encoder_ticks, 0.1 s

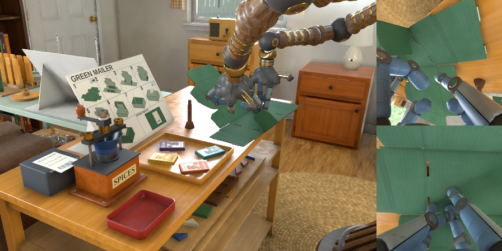R joints 43 62 -98 103 61 -89 21, 622 -127 31, 0 1 -100, 76 65 1, 0, tips 0 27 160, 32 7 190, 0 34 190, -25 3 189. L joints 56 91 -120 112 90 -28 -28, 644 160 98, 21 -52 -83, -15 82 -56, 15, tips 0 0 179, 34 0 132, 0 -34 132, -34 0 132. Torso joints 352. Base. Camera 165 1340 537, 46 -81 -37, -87 -50 0
2540,2755,938,3226,2747,1036,2292,0,0,27,160,32,7,190,0,34,190,-25,3,189,2686,3080,680,3321,3072,1724,1734,15,0,0,179,34,0,132,0,-34,132,-34,0,132,352,0,0,2048

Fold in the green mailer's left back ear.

2533,2752,935,3222,2738,1031,2314,0,0,28,159,37,9,191,-1,32,189,-32,3,190,2621,3111,671,3266,3089,1661,1863,15,0,0,179,34,0,133,0,-35,133,-35,0,132,355,0,0,2048
